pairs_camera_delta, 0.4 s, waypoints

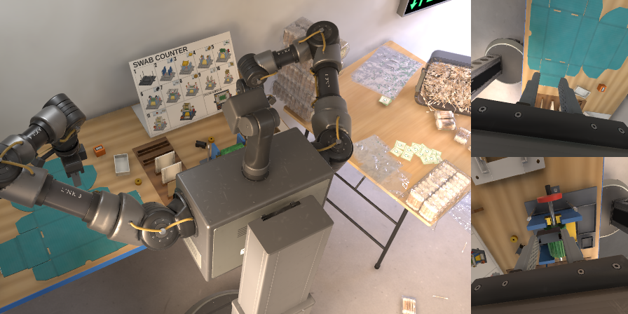R 36 -92 1892, -5 64 77, 52 67 -52, 39. L -462 59 1542, -5 64 77, -46 -70 55, 32. Base. Camera 1557, 5 -64 -77

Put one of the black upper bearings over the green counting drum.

R: position x=+6 y=+19 z=+11 rotation rx=+0.1 ry=+0.5 rz=+0.9 grip=-39 | L: position x=+1 y=+0 z=-1 rotation rx=+0.1 ry=-0.1 rz=+0.1 | base forward=+0 left=+0 turn_left=+0.0
